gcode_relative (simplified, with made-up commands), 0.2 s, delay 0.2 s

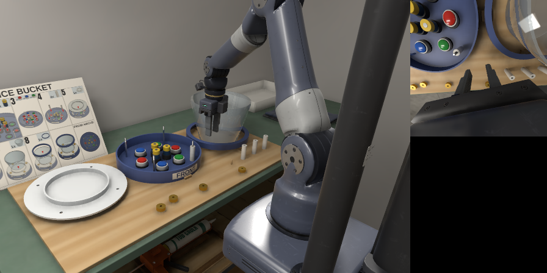R 493 -129 134, 1 1 -100, 20 -98 0, 35. Base. Camera -206 607 583, 64 -64 -42, -69 -72 4

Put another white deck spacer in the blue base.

G91 G1 X-23.4 Y-37.2 Z-7.6 A-0.3 B-0.1 C-3.9 S34.7
